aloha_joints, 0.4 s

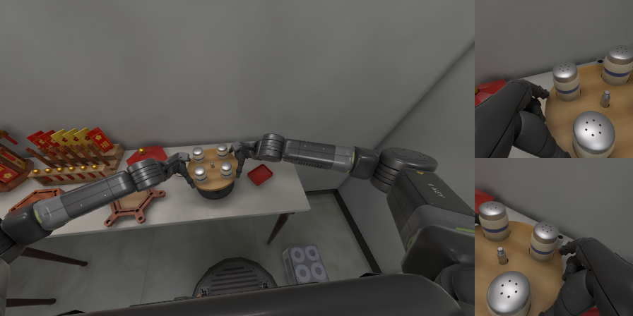R joints 64 38 -85 103 41 -47 76, 488 -34 112, -7 40 -91, 99 15 0, 76, tips 13 -15 122, 15 109 122, 6 44 75, -10 40 66, -22 39 60. L joints 50 51 -73 117 26 -60 92, 460 133 113, 8 -40 -91, -98 -19 -1, 77, tips 14 16 121, 15 -108 123, 6 -44 75, -10 -40 66, -22 -39 60. Torso joints 347. Base. Head -6 50. Camera 74 -6 653, 63 -6 -78, -10 -99 0
[0.869, 0.883, -1.266, 2.046, 0.452, -1.042, 1.612, 0.80, 0.014, 0.016, 0.121, 0.015, -0.108, 0.123, 0.006, -0.044, 0.075, -0.010, -0.040, 0.066, -0.022, -0.039, 0.060, 1.119, 0.657, -1.489, 1.792, 0.713, -0.821, 1.335, 0.80, 0.013, -0.015, 0.122, 0.015, 0.109, 0.122, 0.006, 0.044, 0.075, -0.010, 0.040, 0.066, -0.022, 0.039, 0.060, 0.347, 0.000, 0.000, 0.000, -0.100, 0.876]

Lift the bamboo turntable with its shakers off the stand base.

[0.967, 0.881, -1.210, 2.128, 0.592, -1.152, 1.580, 0.63, 0.033, -0.009, 0.126, 0.022, -0.086, 0.129, 0.006, -0.044, 0.075, -0.010, -0.040, 0.066, -0.021, -0.039, 0.060, 1.213, 0.664, -1.445, 1.876, 0.816, -0.915, 1.333, 0.64, 0.031, 0.010, 0.127, 0.021, 0.091, 0.127, 0.006, 0.044, 0.074, -0.010, 0.040, 0.066, -0.021, 0.039, 0.059, 0.347, 0.000, 0.000, 0.000, -0.099, 0.874]
